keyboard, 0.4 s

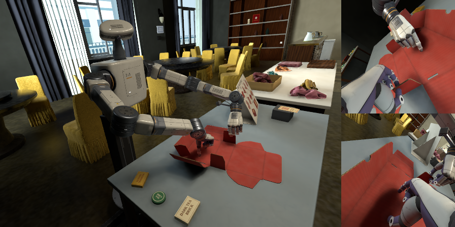R 132 580 793, 1 100 1, 57 -1 82, 44, tips 15 7 124, 15 88 126, 6 44 73, -10 40 65, -21 39 59. L 314 544 861, 8 100 -5, 42 1 91, 0, tips 18 -37 106, 20 -51 107, 6 -43 72, -10 -40 65, -22 -39 59. Base. Camera 597, -3 40 92, 100 8 0

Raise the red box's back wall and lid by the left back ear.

R> f2 z4 L> a2 r2 w2 l1 thumb 1 -8 -5 index 2 6 -6 middle 0 0 -4 ring 0 0 -3 little 1 -1 -3
